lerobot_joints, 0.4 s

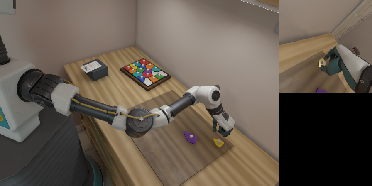R joints 24 72 57 33 -79 68, 320 -831 71, 0 0 -100, -13 -99 0, 11, tips 15 29 125, 15 65 125, 6 43 74, -9 40 66, -22 39 59. Torso joints 233. Base. Camera -301 -638 772, 70 24 -68, 36 -93 4
{"j1.pos": 23.6, "j2.pos": 72.1, "j3.pos": 56.7, "j4.pos": 32.6, "j5.pos": -78.6, "j6.pos": 68.4, "grip.pos": 11, "thumb_x.pos": 15.1, "thumb_y.pos": 28.5, "thumb_z.pos": 124.5, "index_x.pos": 15.3, "index_y.pos": 65.2, "index_z.pos": 125.0, "middle_x.pos": 5.8, "middle_y.pos": 43.3, "middle_z.pos": 74.1, "ring_x.pos": -9.5, "ring_y.pos": 40.1, "ring_z.pos": 65.7, "little_x.pos": -21.7, "little_y.pos": 39.2, "little_z.pos": 59.4, "t1.pos": 233.4, "forward.pos": 0.0, "left.pos": 0.0, "turn_left.pos": 0.0}

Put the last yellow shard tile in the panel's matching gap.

{"j1.pos": 25.2, "j2.pos": 70.3, "j3.pos": 50.3, "j4.pos": 30.4, "j5.pos": -74.0, "j6.pos": 65.6, "grip.pos": 12, "thumb_x.pos": 15.3, "thumb_y.pos": 27.9, "thumb_z.pos": 123.8, "index_x.pos": 15.0, "index_y.pos": 65.7, "index_z.pos": 125.0, "middle_x.pos": 6.2, "middle_y.pos": 43.2, "middle_z.pos": 73.2, "ring_x.pos": -9.5, "ring_y.pos": 40.0, "ring_z.pos": 65.7, "little_x.pos": -21.6, "little_y.pos": 39.2, "little_z.pos": 59.5, "t1.pos": 233.4, "forward.pos": -0.1, "left.pos": 0.2, "turn_left.pos": 0.0}
